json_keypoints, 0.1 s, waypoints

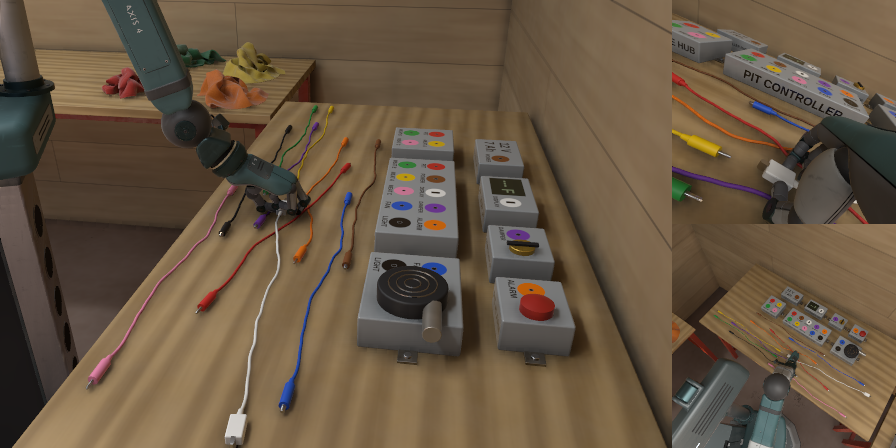R 88 569 -3, -28 20 -94, 49 87 4, 5, tips 18 32 106, 18 62 108, 6 44 66. Base. Camera 1043 402 481, -86 24 -46, 26 96 0
{"arm": {"points": [121.8, 544.7, 109.2, 81.6, 558.1, -3.7, 93.9, 580.0, -2.8], "thumb": [17.6, 32.4, 105.8], "index": [18.1, 61.6, 107.7], "middle": [6.3, 43.5, 65.8]}, "base": [0.0, 0.0, 0.000]}

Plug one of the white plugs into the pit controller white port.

{"arm": {"points": [135.6, 523.4, 94.8, 78.0, 563.3, -3.2, 93.8, 580.1, -3.0], "thumb": [17.6, 34.4, 105.8], "index": [18.0, 59.6, 106.9], "middle": [6.3, 43.7, 67.9]}, "base": [0.4, 0.0, 0.000]}
